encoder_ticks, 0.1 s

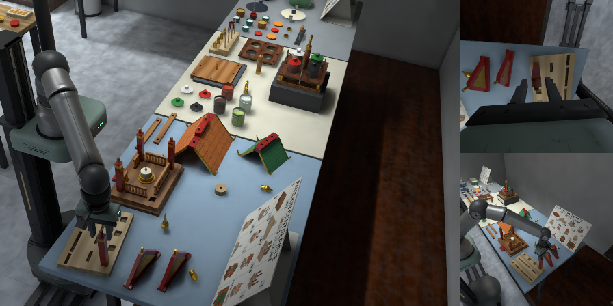R joints 51 41 10 77 -7 63 40, 468 -436 1032, 0 0 -100, -99 -16 0, 37. Torso joints 576. Base. Camera 990 -1183 2149, -17 73 -66, 95 31 10
2634,2513,2158,2928,1966,2759,2501,37,576,0,0,2048

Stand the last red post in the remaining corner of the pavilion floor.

2631,2529,2153,2943,1964,2727,2503,37,576,0,0,2048
